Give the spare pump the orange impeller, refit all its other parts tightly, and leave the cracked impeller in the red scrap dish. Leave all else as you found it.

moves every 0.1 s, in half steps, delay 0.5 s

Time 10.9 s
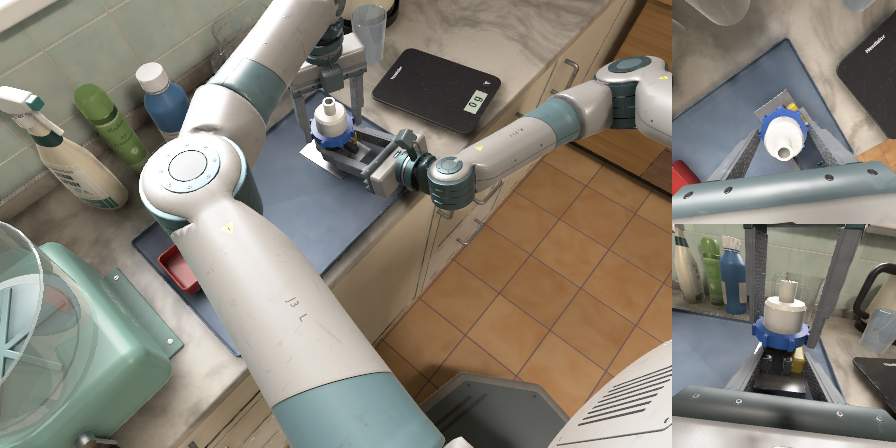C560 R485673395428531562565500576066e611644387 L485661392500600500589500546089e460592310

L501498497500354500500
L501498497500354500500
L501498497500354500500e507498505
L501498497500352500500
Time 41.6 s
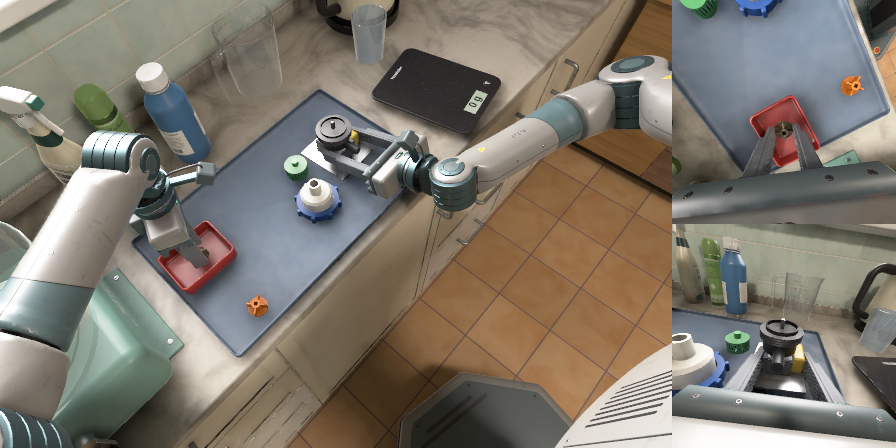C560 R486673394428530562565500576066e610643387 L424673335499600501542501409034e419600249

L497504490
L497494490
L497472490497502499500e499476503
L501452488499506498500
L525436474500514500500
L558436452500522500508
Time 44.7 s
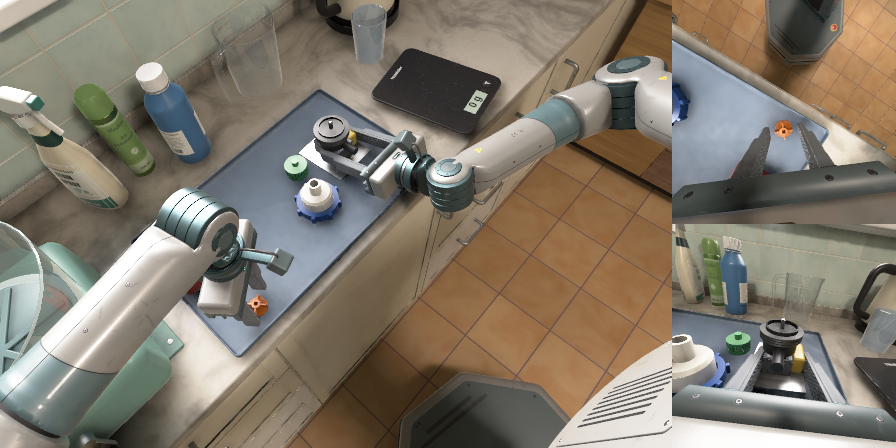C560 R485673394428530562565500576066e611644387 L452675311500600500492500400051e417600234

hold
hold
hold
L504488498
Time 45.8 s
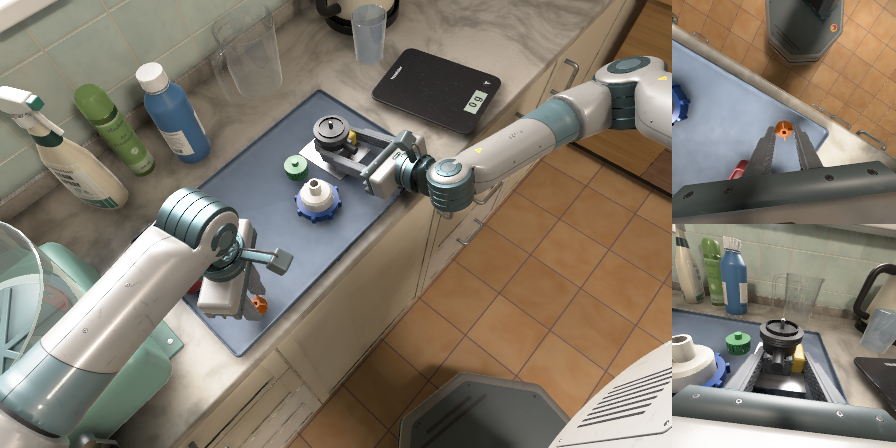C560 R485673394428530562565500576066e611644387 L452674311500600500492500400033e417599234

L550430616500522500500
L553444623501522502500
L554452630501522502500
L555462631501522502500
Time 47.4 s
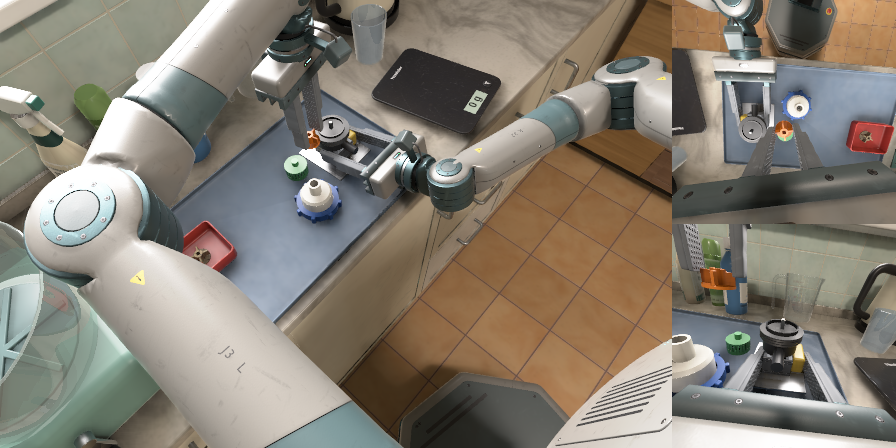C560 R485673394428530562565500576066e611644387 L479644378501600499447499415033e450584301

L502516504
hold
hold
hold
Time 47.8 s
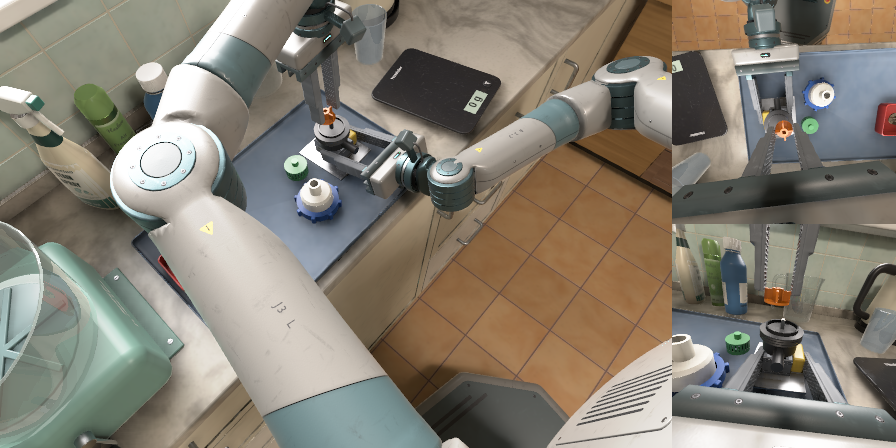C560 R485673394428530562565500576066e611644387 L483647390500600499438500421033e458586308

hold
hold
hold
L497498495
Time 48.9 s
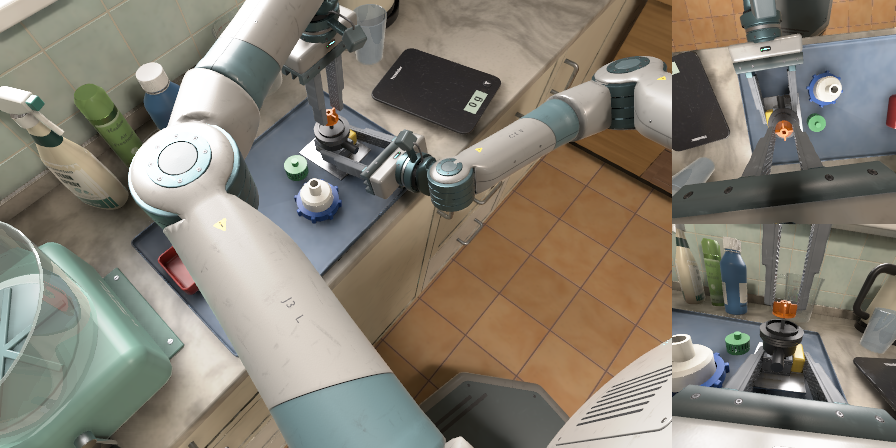C560 R485673394428530562565500576066e611644387 L484651392500600500435500424033e459588310

L501506497
L501512497
L501518497
L501522497
L498528496
L498530496
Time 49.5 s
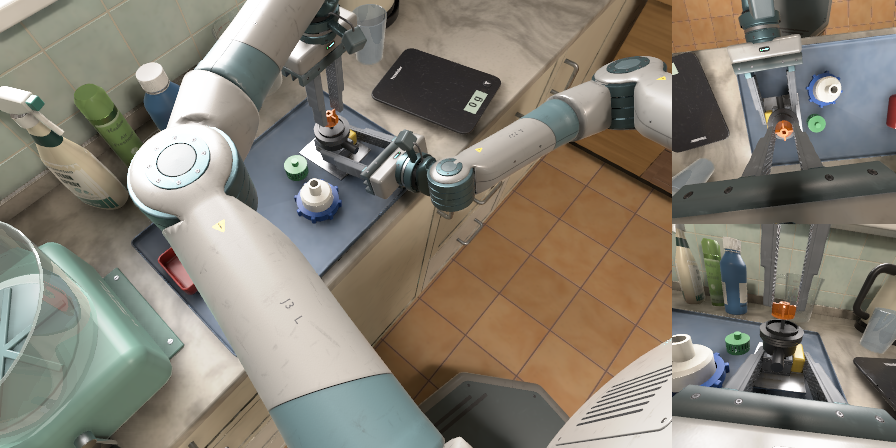C560 R485673394428530562565500576066e611644387 L484652392500600500434500425033e459588309

L498532496
L496532497
L496530497
L496532497
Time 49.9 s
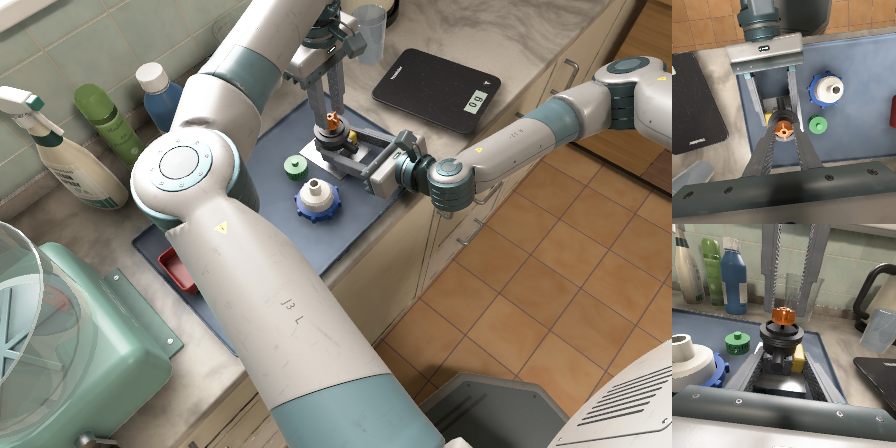C560 R485673394428530562565500576066e610644387 L484654392500600500434501425033e459590310

hold
hold
L496522497
L496512497
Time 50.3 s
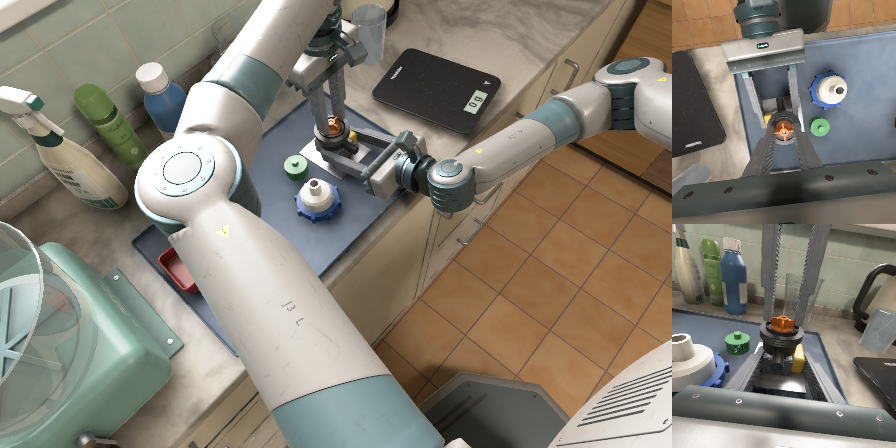C560 R485674394428529563565500576066e611645387 L484657392500600500434501425033e459592310

L496504497
L496498497
L496496497
hold
hold
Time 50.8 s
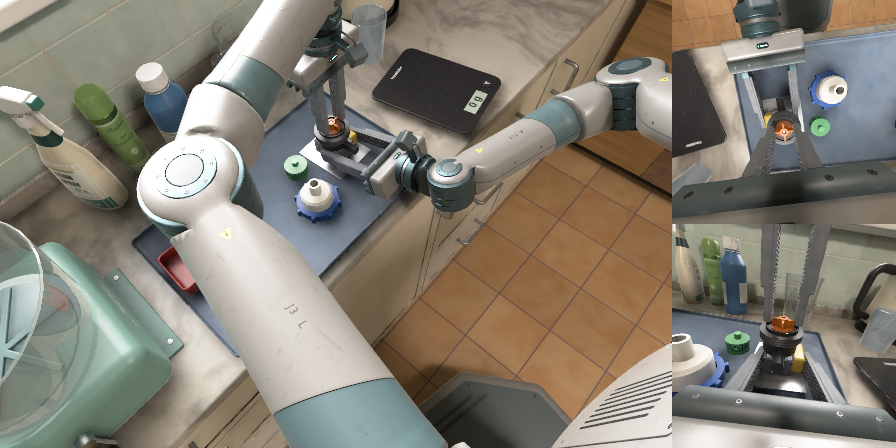C560 R485674394428530562565500576066e610644387 L484657392500600501434501425033e459592310

L498496496499500503514
hold
hold
hold
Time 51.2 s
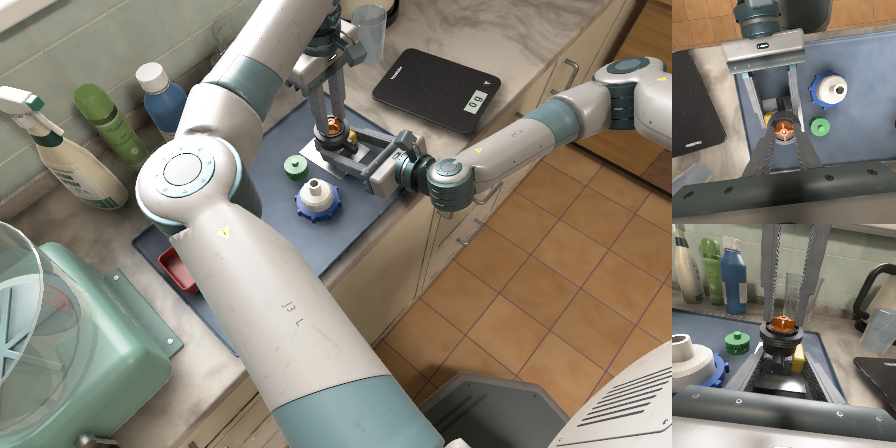C560 R485674395428530562565500576066e610644387 L484657392501600500434501425033e459592310

hold
L500490496
L500480496
L494462492502496499500
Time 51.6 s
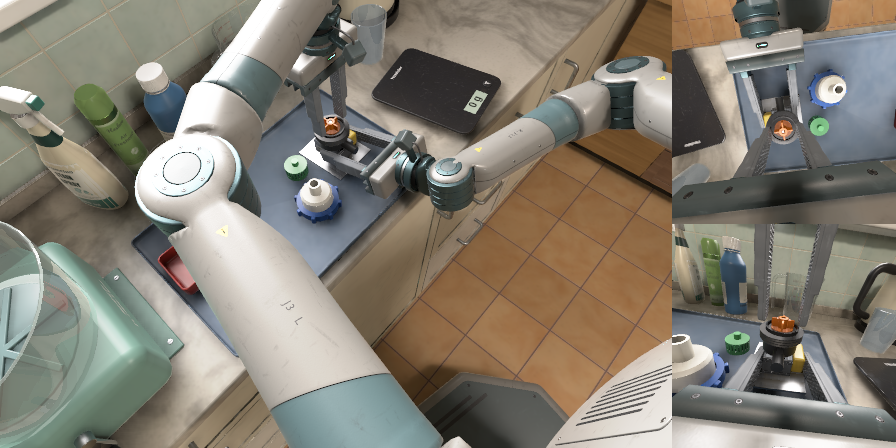C560 R485674395428530562565500576066e610644387 L484657392500600500434500425047e459592310

L484452486502492499500
L457462470500484500500e473480478
L434480456500478500489e455488461
L421512449500474500500e444508453
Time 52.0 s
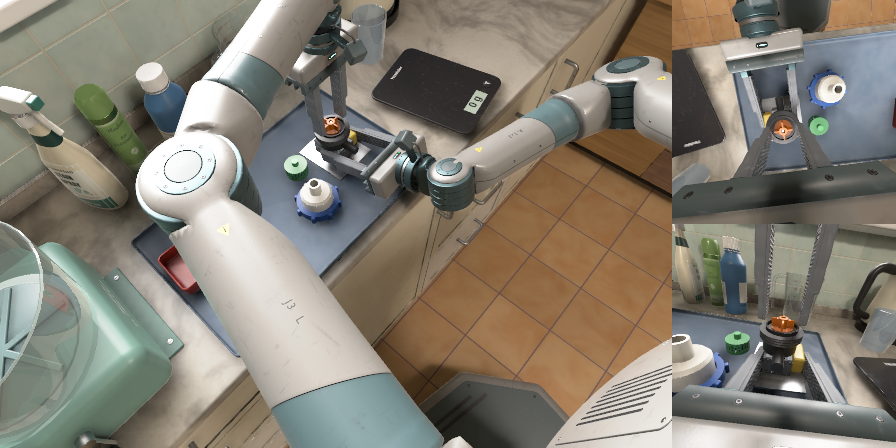C560 R485674395428530562565500576066e610644387 L484656392500600500434500425047e459591310

L421540449500472500500e444522448
L437560458500472500500
L456568469500472500500
L475564482500472500500
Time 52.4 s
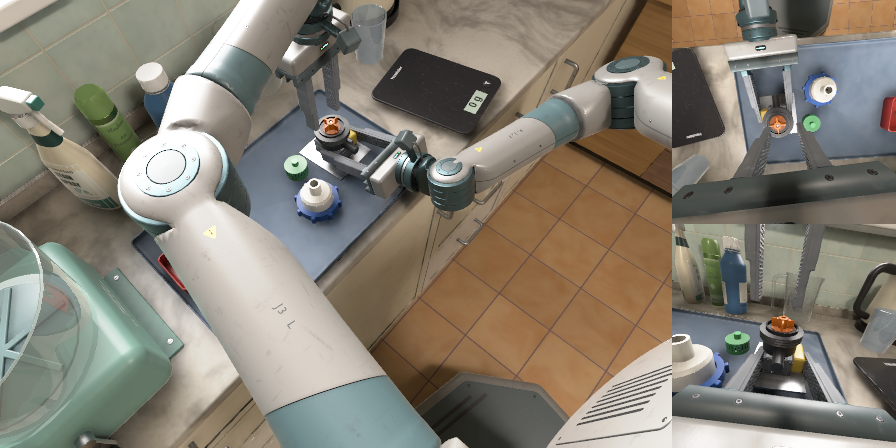C560 R485674395428530562565500576066e610644387 L480650389500600500438500422047e457588308

L487556489500474500500
L494542492500478500500
L499528494500486500500
L500514496500492500500
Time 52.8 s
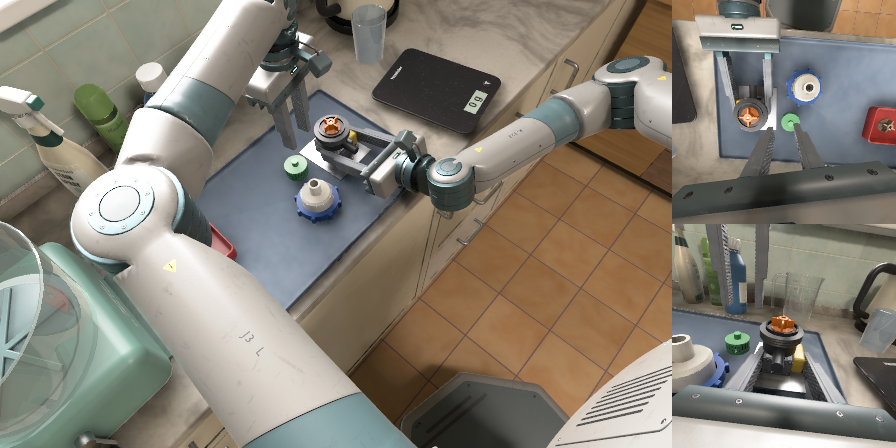C560 R485674394428530563566500576066e611644387 L468656382500600500451500413036e448590300

hold
hold
hold
L501504497
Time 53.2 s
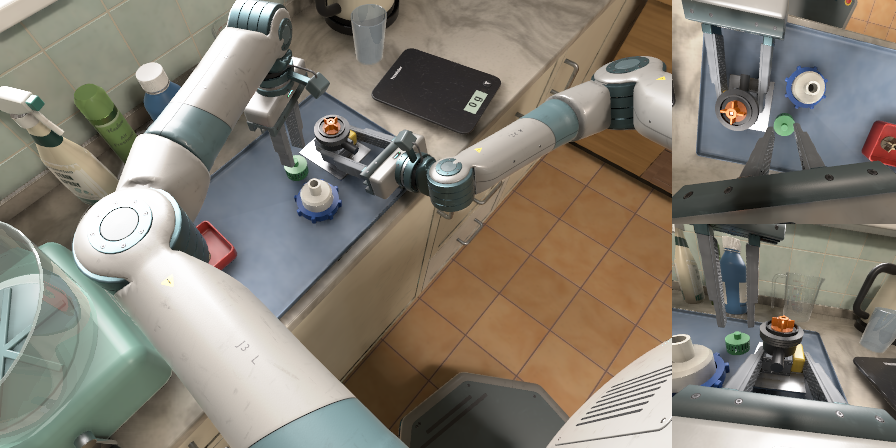C560 R485674394428530563566500576066e610644387 L466666381500600500464500407036e445596297

L501508497
L503516496
L503520496
L503520496
L501514497
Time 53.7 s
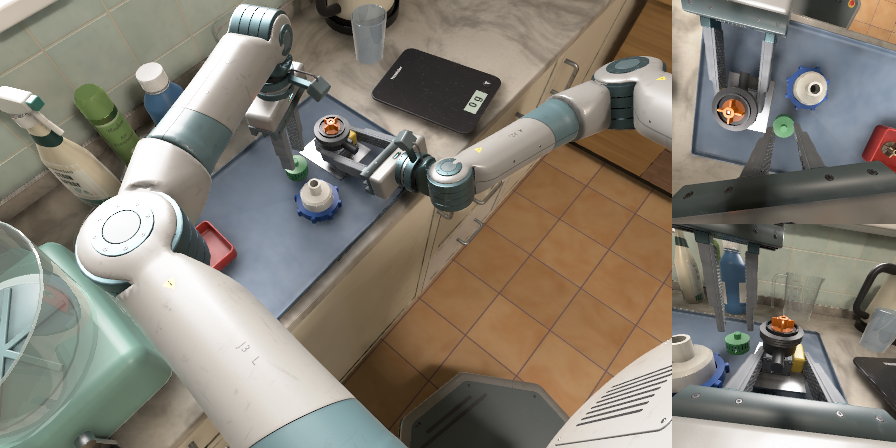C560 R485674394428530563566500576066e610644387 L466667380500600500466500406036e445597297

hold
L501502497
hold
L501498497500500500474
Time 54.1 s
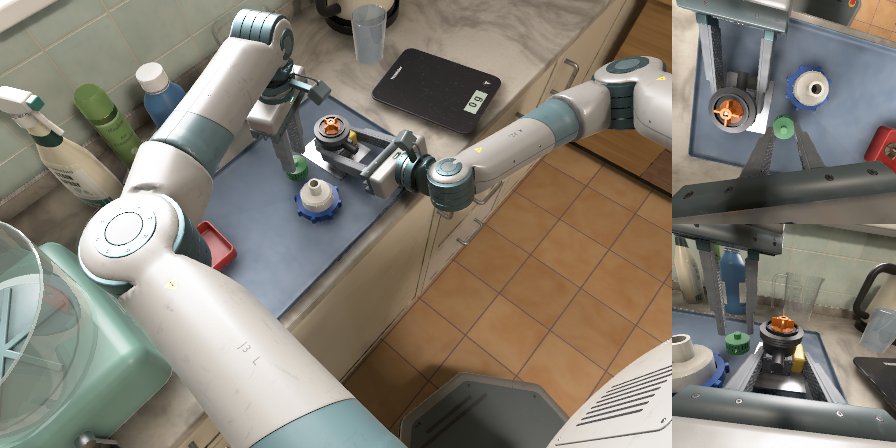C560 R485674394428530563566500576066e610644387 L466669380500600500465500406036e445598297

L501498497
hold
hold
hold
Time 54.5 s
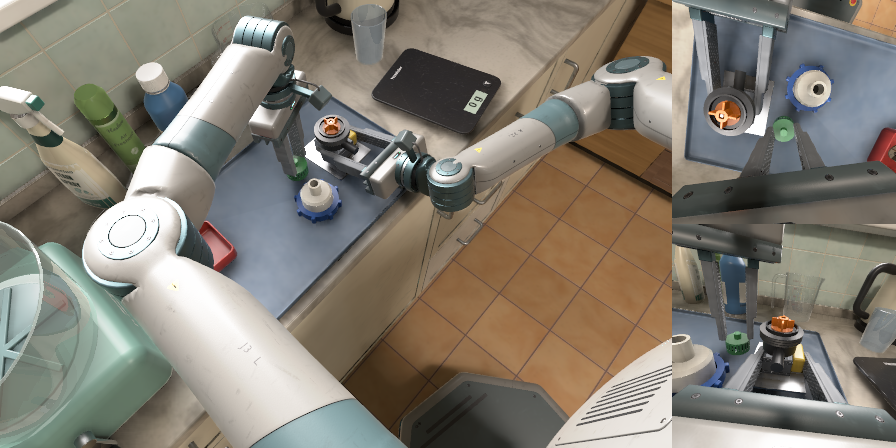C560 R485674394428530563566500576066e610644387 L466671380500600500465500406036e445600297

hold
L501490497
L501478497
L501458497503494501500
L502440499507486501500
L508416503509480500500e495456496
L518398509511476499500e501448502
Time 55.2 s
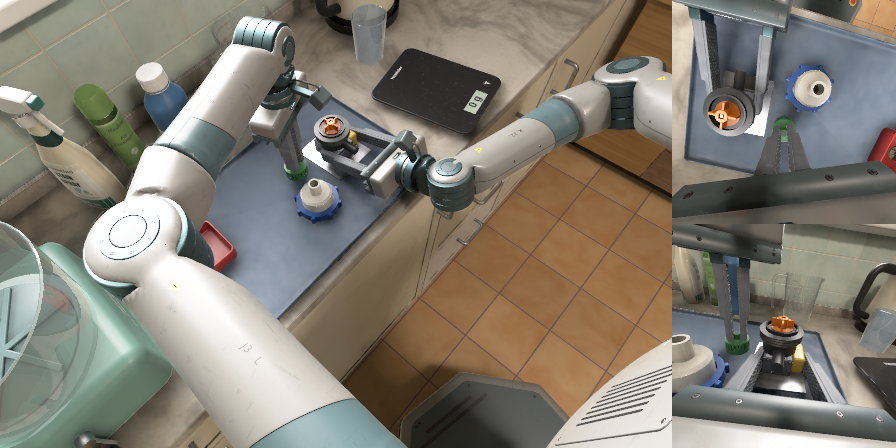C560 R485674394428530563566500576066e610644387 L466671380500600500465500406012e445600297

L534386518511474499500e513440511
L550388526511472499500e524440519
L568406535512470498500
L579432540512470498500
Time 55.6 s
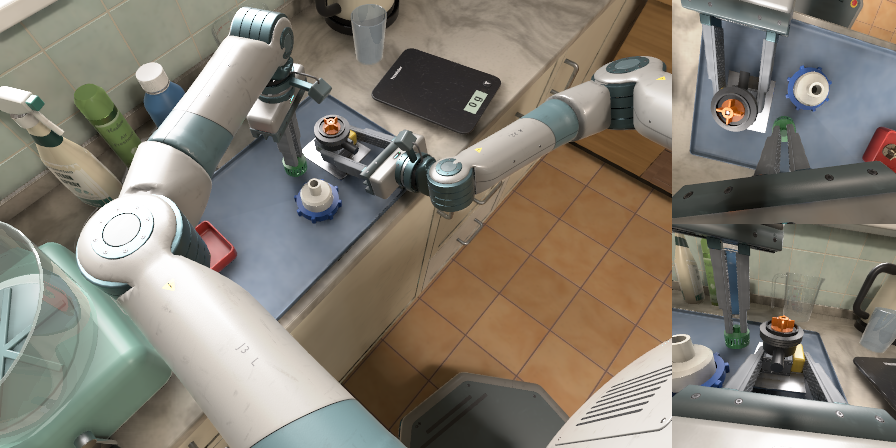C560 R485674394428530563566500576066e610644387 L466665381500600502469502405012e444596296

L577472539512472498500
L564504532512476498500
L540530520508482498500
L521540509
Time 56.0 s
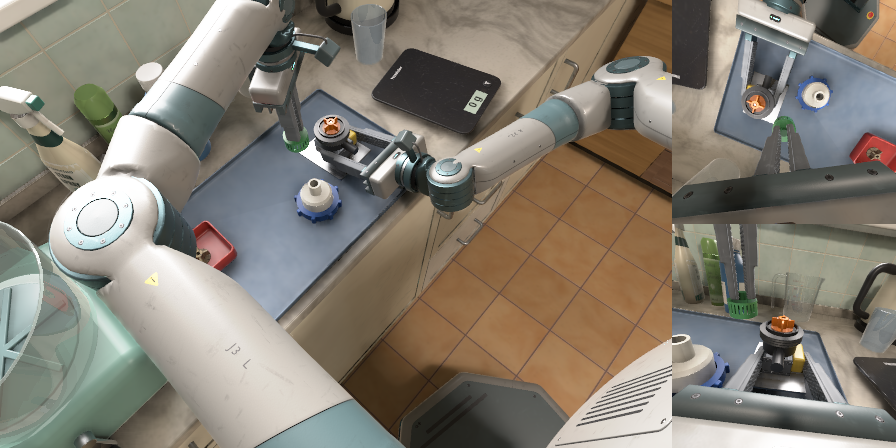C560 R485674394428530563566500576066e610644387 L471648384499600508484508402012e446586298

L508536503
L504528498
hold
hold
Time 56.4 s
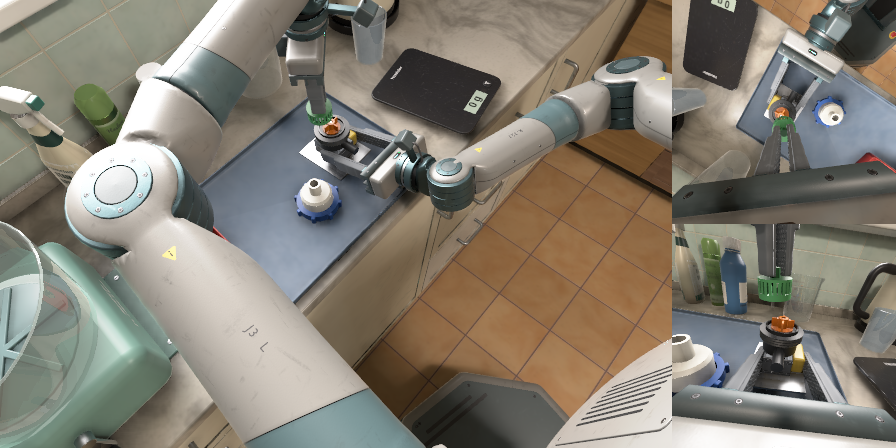C560 R485674394428530562565500576066e610644387 L482643390499599514497514401012e450584302

hold
hold
L500502500
L501508502
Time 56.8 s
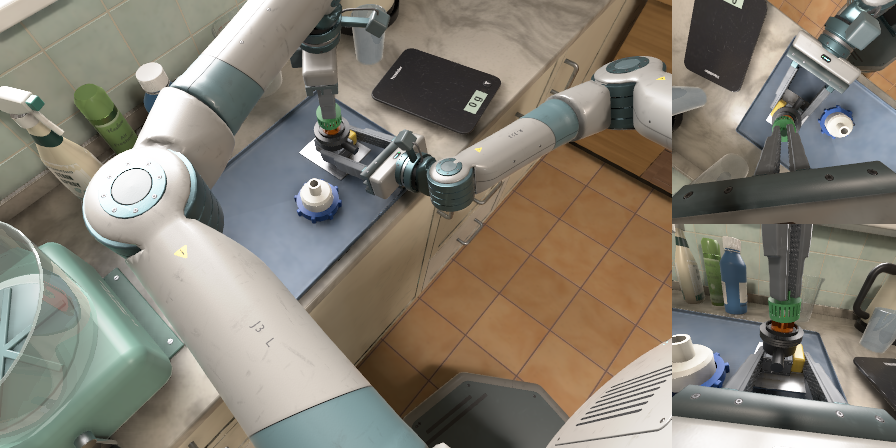C560 R485674394428530562565500576066e610644387 L484649391499599515502515401012e451588303

L503510501
L501510497
L501506493
L501504488498500501500
L502502490493500499500
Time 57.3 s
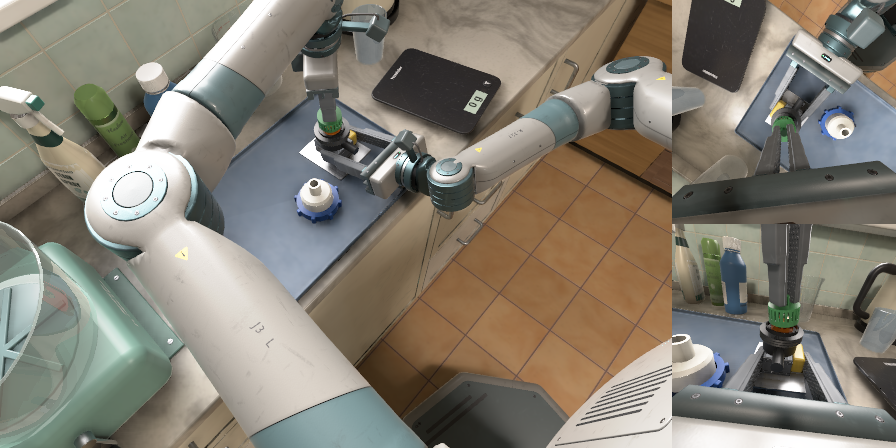C560 R485674394428530562565500576066e610644387 L484650391499599515502515401012e451589303

L501502493486500498500
L502502499481500499500
L501504502477500499500
L501502502481500499500
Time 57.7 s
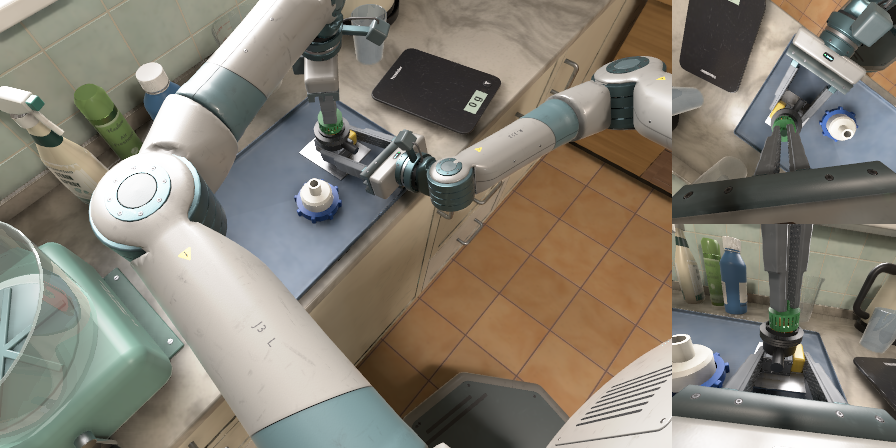C560 R485674394428530562565500576066e610644387 L484652391499599515502515401012e451590303

L502502504488500499500
hold
L500498500498500501500
hold
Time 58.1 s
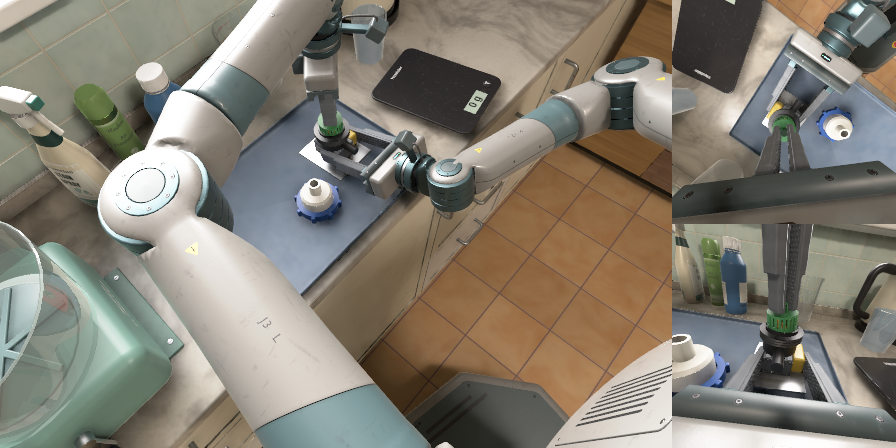C560 R485674394428530562565500576066e610644387 L484652391499600509502509400012e454590305

hold
hold
L500498496500500500522
hold
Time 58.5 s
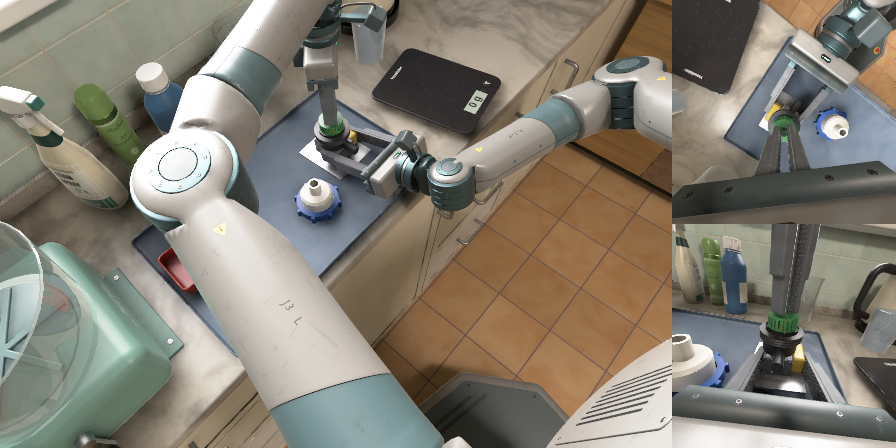C560 R485674394428530562565500576066e611644387 L485653392500600501502501400012e459590309

hold
hold
L501496497
L501488497
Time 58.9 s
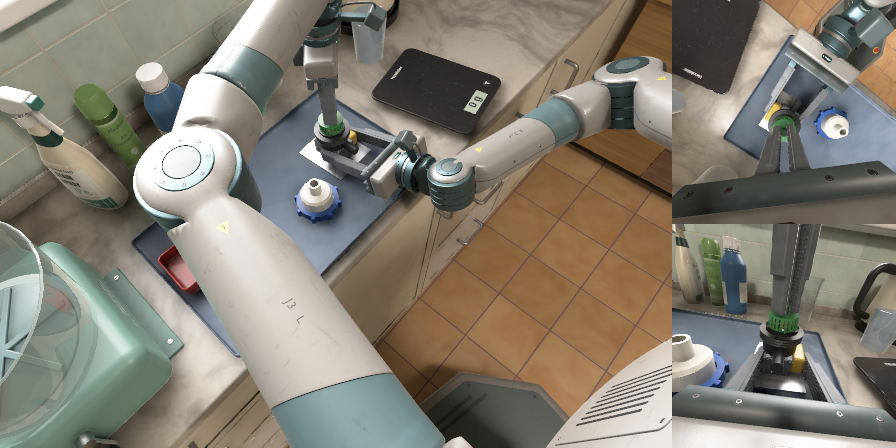C560 R485674394428530562565500576066e611644387 L484653392500600500502500400017e460590310

L500476496
L499458485500498500500e498472496
L496444471500494500500
L486448435500490500500
L476464402500486500540
L470492378500486500540
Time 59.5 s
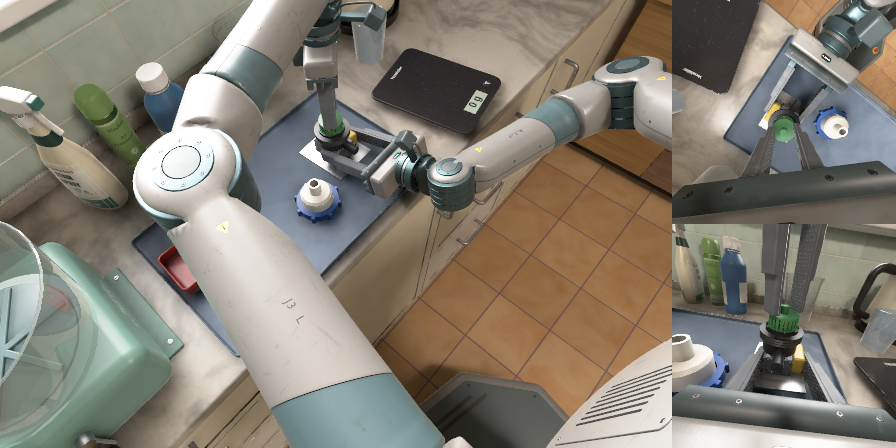C560 R485674394428530562565500576066e611644387 L484652392500600500502500400034e460589310

L470516374499484498532
L475538387499484498500
L480554409499484498500
L487560437497484499500
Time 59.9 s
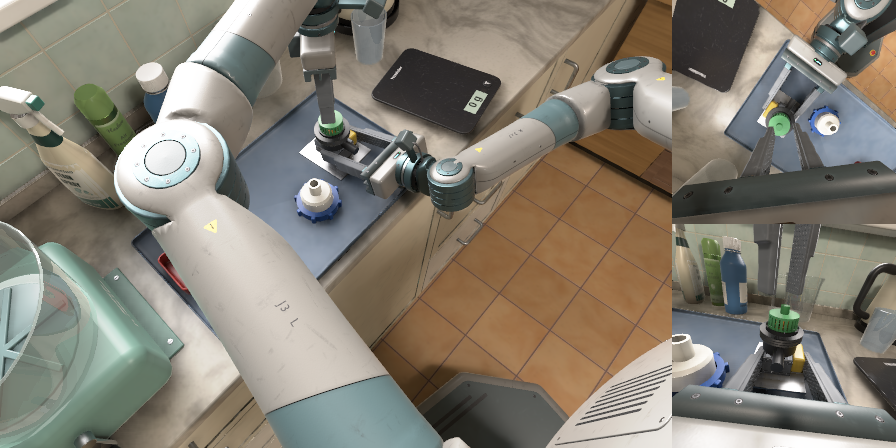C560 R485674394428530562565500576066e610644387 L484646388500600500504500400034e457585307

L493558461497486499500
L498548479498488501500
L501534488500490500500e495516496
L502520495
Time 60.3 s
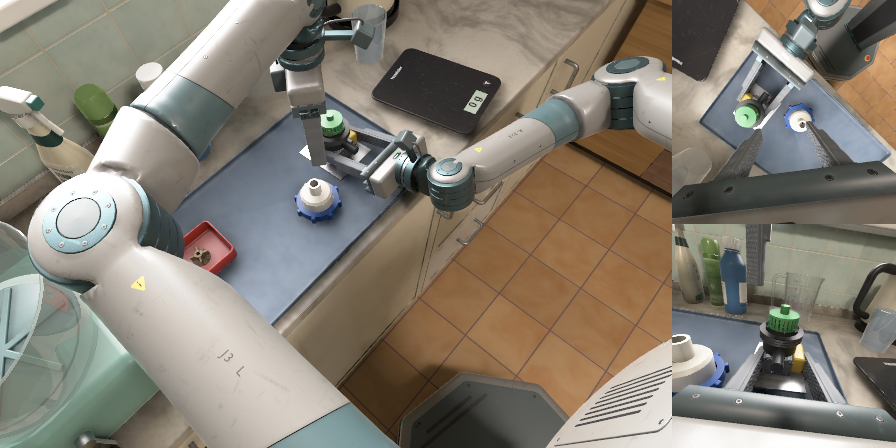C560 R485674394428530562566500576066e611644387 L479647370499600501513501401081e442586293

hold
L501502497
hold
hold
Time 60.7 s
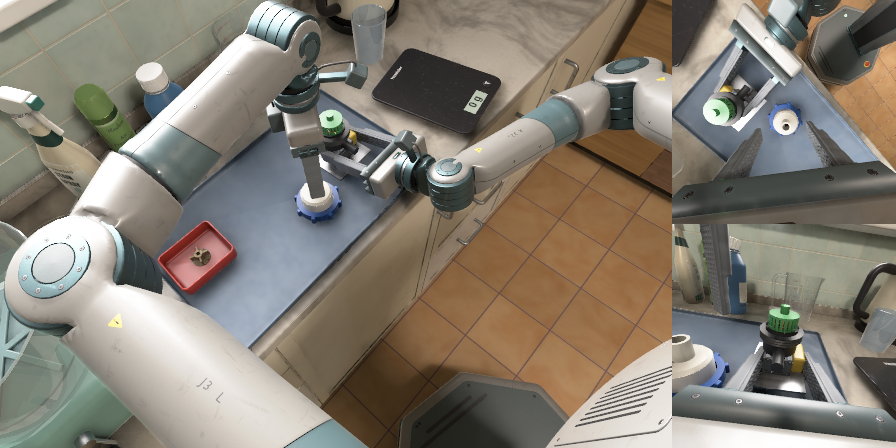C560 R485674394428530563566500576066e610644387 L477657362500600500522500402081e436592287

L501506497
L501516497500502500500
L500536496
L500550496500502500500
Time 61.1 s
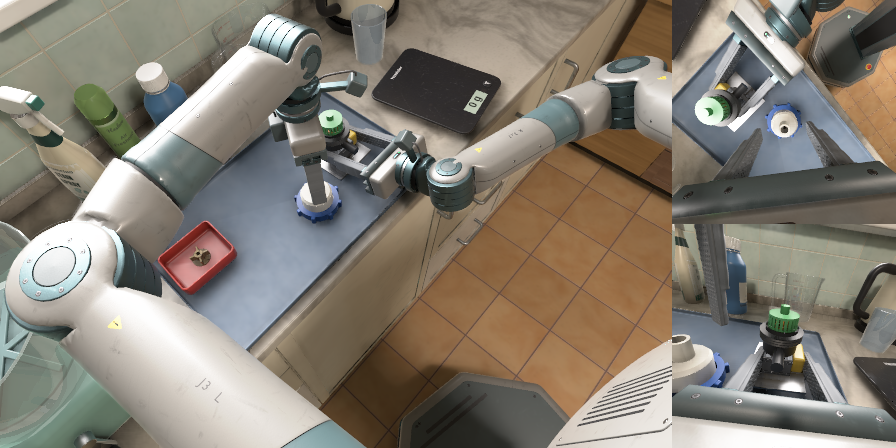C560 R485674394428530562565500576066e611644387 L477659361500600500524500403081e436592286

L500558496500502500500
L501556497
L501542497
L503530496
hold
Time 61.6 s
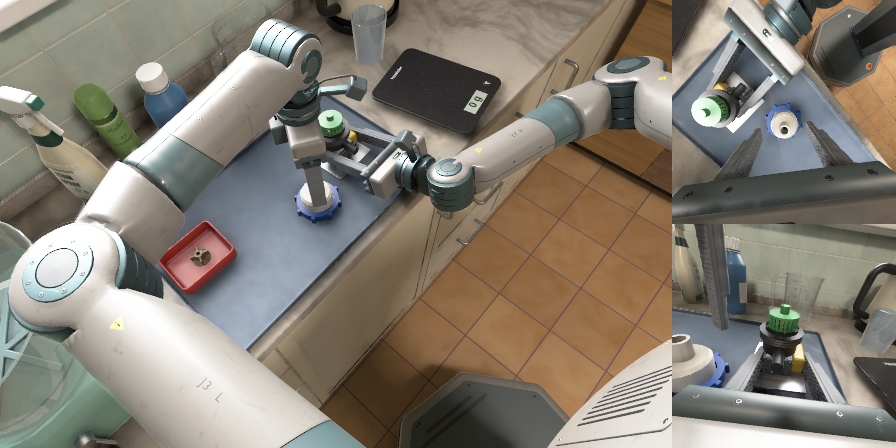C560 R485674394428530563565500576066e610644387 L477662361500600500523500403081e436595286

L501506497
hold
L501500497500500500460
L501498497500500500460
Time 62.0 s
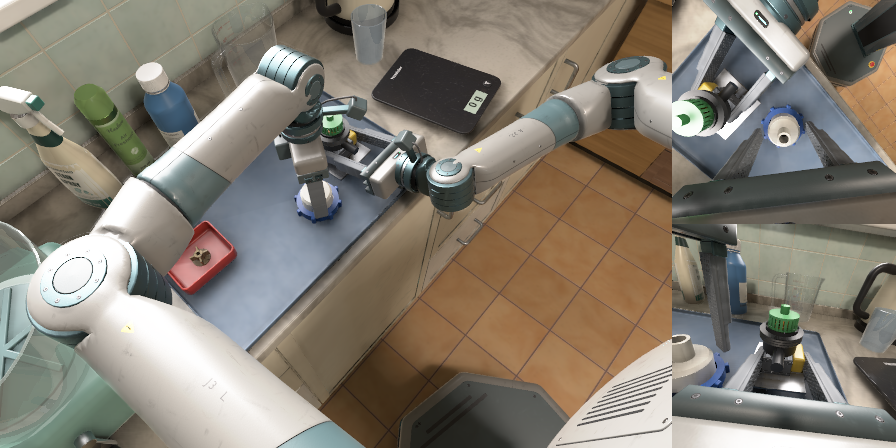C560 R485674394428530563566500576066e611644387 L477670361500600500522500402081e436599286

L501498497500500500460
L502498499500500500490
L502498499500500500490
L502498499500500500490
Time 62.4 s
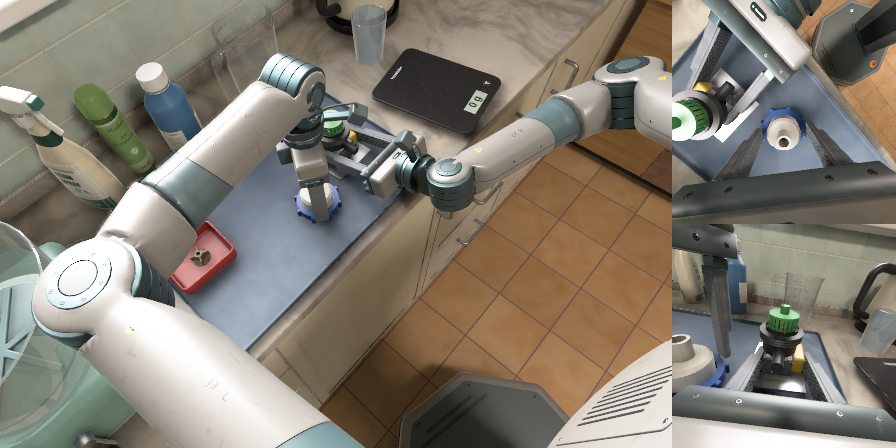C560 R485674394428530563566500576066e610644387 L477672361500600500522500402080e436600286

hold
L501498497
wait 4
L501488497
L501476497
L502454499502494499500
L503436501502486499500e498464501
L505410509503476496500e501454502
L507392517504466495500e507442510
